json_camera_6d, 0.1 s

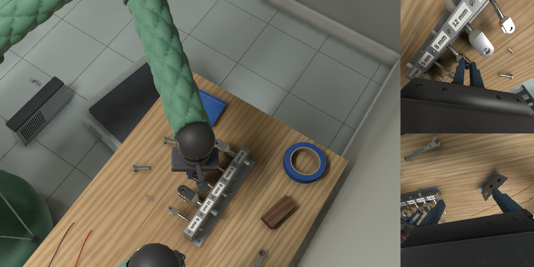R -80 316 1009, -2 43 90, -55 75 -37, 110. L -14 104 1279, -1 44 90, -100 -1 -1, 13. Camera 1268, 2 -43 -90
{"right": {"position": [-0.080, 0.316, 1.009], "rotation": [0.834, 0.506, -0.221, -0.551, 0.746, -0.374], "gripper": 0.110}, "left": {"position": [-0.014, 0.104, 1.279], "rotation": [-0.006, 0.900, -0.436, -1.000, -0.011, -0.011], "gripper": 0.013}}

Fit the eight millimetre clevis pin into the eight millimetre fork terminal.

{"right": {"position": [-0.080, 0.316, 1.009], "rotation": [0.834, 0.505, -0.222, -0.551, 0.746, -0.373], "gripper": 0.110}, "left": {"position": [-0.014, 0.103, 1.279], "rotation": [-0.006, 0.903, -0.429, -1.000, -0.012, -0.013], "gripper": 0.027}}
